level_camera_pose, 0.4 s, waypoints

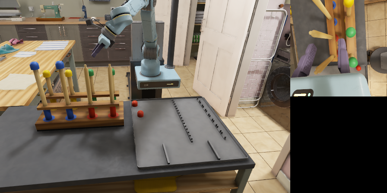R -227 261 878, -66 74 -14, -20 1 98, 46. Base. Camera 1478, 1 49 87, 100 -1 0
R443565469434574486480501598046 B500500500

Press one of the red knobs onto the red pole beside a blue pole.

R466579485443581492487501599046
